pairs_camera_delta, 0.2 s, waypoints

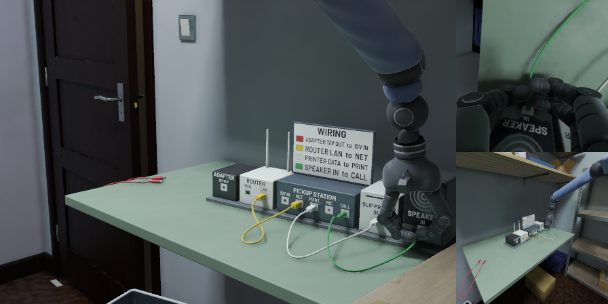R 380 174 1191, 14 95 28, -85 -2 52, 0, tips 0 -12 159, 15 5 160, -15 10 160. Base. Camera 474, 0 -98 -22

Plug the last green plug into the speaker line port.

position x=+0 y=-1 z=+1 grip=+1 thumb thumb_x=+0 thumb_y=+5 thumb_z=-3 index index_x=+0 index_y=-3 index_z=-2 middle middle_x=+0 middle_y=-4 middle_z=-2 | base forward=+0 left=+0 turn_left=+0.0
